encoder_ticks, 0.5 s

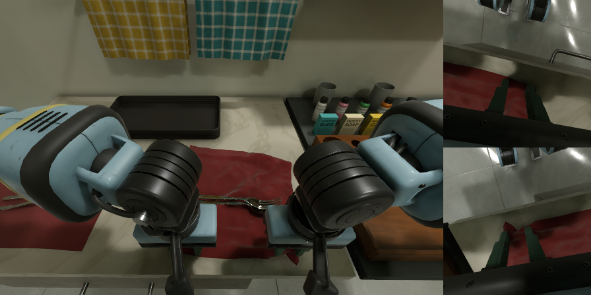R joints 136 36 -103 137 93 -79 100, 344 -123 825, 0 0 -100, 1 100 0, 27. L joints 127 25 -93 130 -89 87 -75, 345 64 824, 0 0 -100, -1 100 0, 29. Torso joints 299. Base. Head 0 45. Camera 228 0 1202, 71 0 -71, 0 -100 0
3600,2460,880,3604,3107,1145,3181,27,3491,2336,989,3528,1037,3039,1194,29,299,0,0,2048,2049,2559

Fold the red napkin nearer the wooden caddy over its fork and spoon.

3589,2458,871,3609,3089,1150,3188,27,3481,2335,980,3530,1021,3034,1197,26,299,0,0,2048,2049,2559
